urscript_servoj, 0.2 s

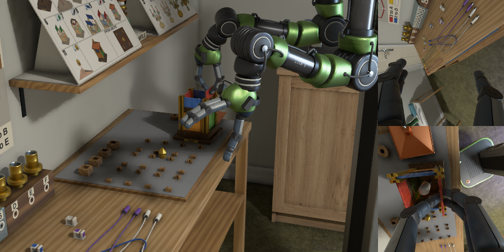R joints -8 -15 117 -19 -71 -147, 415 -205 187, -6 3 -100, -91 41 6, 0, tips 0 -8 145, 12 9 147, -12 9 147. L joints 29 -7 121 1 -109 -5, 461 419 272, 65 29 -71, -65 -29 -71, 126, tips 0 75 145, 12 -74 147, -12 -74 147. Torso joints 749. Base. Camera 544 1637 790, -3 -93 -37, -100 3 0
servoj([-0.1349, -0.2539, 2.0379, -0.3345, -1.2419, -2.5634]) # right
rq_move(255) # right
set_thumb([0.000, -0.008, 0.145]) # right
set_index([0.012, 0.009, 0.147]) # right
set_middle([-0.012, 0.009, 0.147]) # right
servoj([0.5027, -0.1180, 2.1128, 0.0098, -1.9089, -0.0801]) # left
rq_move(0) # left
set_thumb([0.000, 0.075, 0.145]) # left
set_index([0.012, -0.074, 0.147]) # left
set_middle([-0.012, -0.074, 0.147]) # left
set_torso([0.749])
set_base([0.000, 0.000, 0.0000])

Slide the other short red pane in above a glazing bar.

servoj([-0.1342, -0.2559, 2.0264, -0.3356, -1.2294, -2.5593]) # right
set_thumb([0.000, 0.001, 0.142]) # right
set_index([0.012, 0.002, 0.144]) # right
set_middle([-0.012, 0.002, 0.144]) # right
set_base([0.000, 0.000, -0.0002])
